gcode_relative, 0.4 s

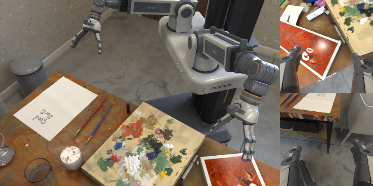R 593 -59 28, 43 61 -66, 83 -56 3, 126, tips 0 -75 146, 12 74 147, -12 74 147. L 204 668 114, 43 39 -81, 26 -92 -31, 126, tips 0 75 145, 12 -74 147, -12 -74 147. Camera 586 1023 836, -16 -65 -74, -97 25 -1

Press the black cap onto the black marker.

T1 G91 G1 X-9.3 Y31.3 Z15.8 A2.8 B0.1 C4.6 S101.3
T1 M100 (thumb) 0.0 15.9 -0.5
T1 M100 (index) 0.0 -17.3 -0.5
T1 M100 (middle) 0.0 -17.3 -0.5
T2 G91 G1 X4.1 Y1.7 Z-2.8 A-1.5 B-0.3 C1.8 S100.9
T2 M100 (thumb) 0.0 -16.0 0.5
T2 M100 (index) 0.0 18.9 0.6
T2 M100 (middle) 0.0 18.9 0.6
